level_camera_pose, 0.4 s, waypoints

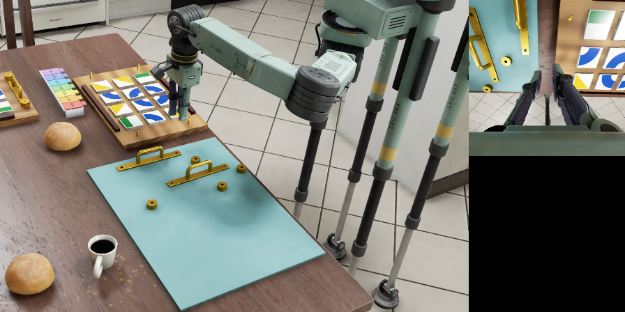R -40 886 1393, 0 100 0, -55 -1 84, 19. Base. Camera 986, 7 59 81, 99 -11 0
R490721598500600500445499584019 B500500500

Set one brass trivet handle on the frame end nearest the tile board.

R505726562500600500444500583019
